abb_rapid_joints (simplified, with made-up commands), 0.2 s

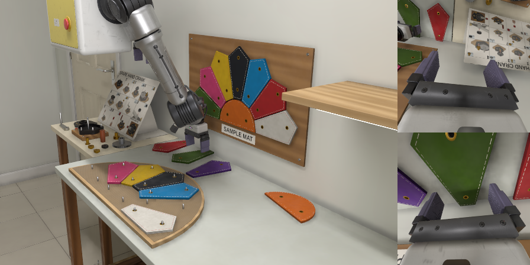R joints 23 12 -58 79 22 -80 52, 420 -44 45, 7 -1 -100, 0 100 -1, 94. L joints 60 63 -71 137 75 -94 72, 346 254 378, 0 0 -100, 0 100 0, 94. Torso joints 567. Base. Camera -551 -1387 639, 56 77 -31, 81 -59 0
T_ROB_R: MoveAbsJ [22.6,11.7,-57.9,78.9,22.0,-80.3,51.8], v10, fine, tool0;
T_ROB_R: g_MoveTo 94.0;
T_ROB_L: MoveAbsJ [60.1,62.8,-71.2,137.4,75.0,-94.1,71.8], v10, fine, tool0;
T_ROB_L: g_MoveTo 94.0;
Set_torso [567.0];
Set_base [0.0,0.0,0.0];

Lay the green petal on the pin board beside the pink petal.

T_ROB_R: MoveAbsJ [22.3,11.5,-57.7,77.6,21.7,-78.7,51.9], v30, fine, tool0;
